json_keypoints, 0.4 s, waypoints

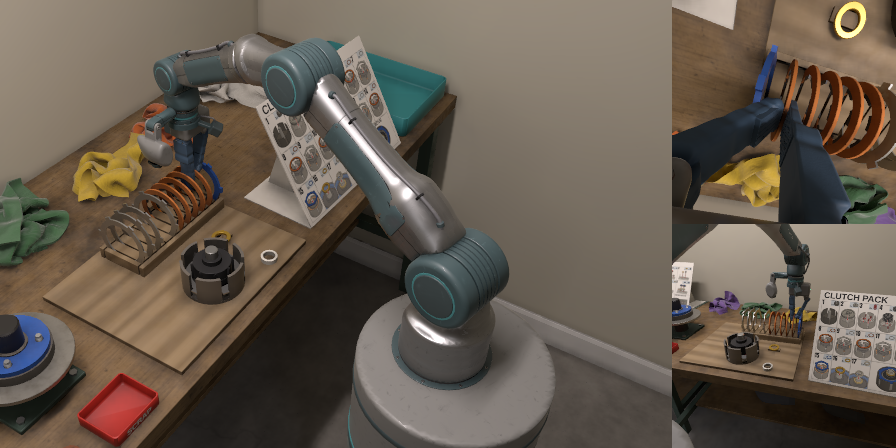R 734 27 111, -1 -1 -100, -27 96 -1, 3. Base. Camera -407 745 1108, 52 -55 -65, -69 -72 5
{"arm": {"points": [734.4, 27.9, 230.7, 737.0, 15.7, 110.8, 730.7, 38.1, 110.7]}, "base": [0.0, 0.0, 0.000]}

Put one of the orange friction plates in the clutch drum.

{"arm": {"points": [734.1, 27.6, 239.1, 736.2, 16.9, 119.2, 730.8, 36.2, 119.0]}}
